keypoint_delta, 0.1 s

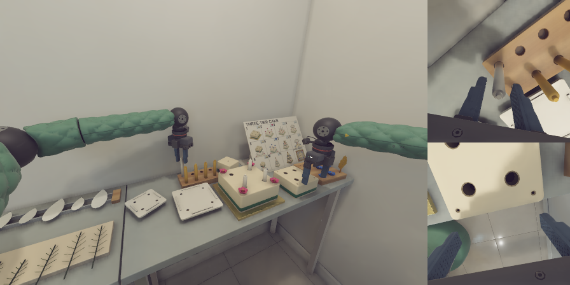R 418 368 566, 0 100 0, 91 0 42, 108. L -156 350 694, -1 100 0, 90 0 -43, 34. Base. Head 4 20. Camera 467, 0 35 94, 100 0 0

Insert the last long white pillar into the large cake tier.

R500500500 L500500500479500510521501490 B500500500
